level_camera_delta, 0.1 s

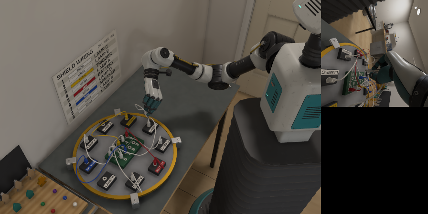R -56 935 864, -43 79 -43, 51 -18 -84, 0, tips 16 36 124, 16 58 126, 7 45 62, -10 43 56, -22 42 51. Base. Camera 1142, 0 72 69, 100 0 0

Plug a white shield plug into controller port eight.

R460488464497494522499t501513495i502486496m500500501r500500500l500500500 B500500500
